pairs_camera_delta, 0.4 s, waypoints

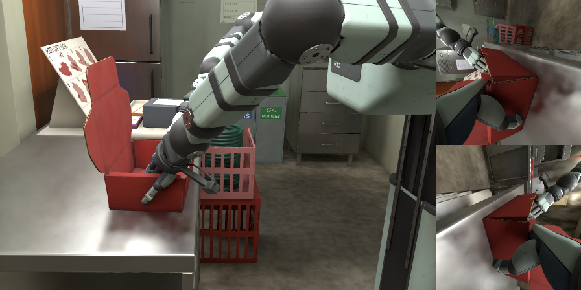R -130 33 1054, -59 76 26, -2 31 -95, 35, tips 13 15 104, 17 63 105, 3 64 105, -10 64 102. L -137 97 854, -59 76 27, -3 31 -95, 35, tips 13 -16 104, 17 -63 106, 3 -63 105, -10 -64 102. Base. Camera 1244, 2 -95 -31

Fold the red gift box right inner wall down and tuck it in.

R: position x=+0 y=+0 z=+0 grip=-1 thumb thumb_x=+0 thumb_y=+0 thumb_z=+0 index index_x=+0 index_y=+0 index_z=+0 middle middle_x=+0 middle_y=-1 middle_z=+0 ring ring_x=+0 ring_y=-1 ring_z=+0 | L: position x=+0 y=+2 z=-1 rotation rx=-0.2 ry=+0.5 rz=-1.5 grip=-3 thumb thumb_x=-1 thumb_y=+0 thumb_z=+0 index index_x=+0 index_y=+4 index_z=-1 middle middle_x=+0 middle_y=+5 middle_z=+0 ring ring_x=+0 ring_y=+5 ring_z=+0 | base forward=+0 left=+0 turn_left=+0.0
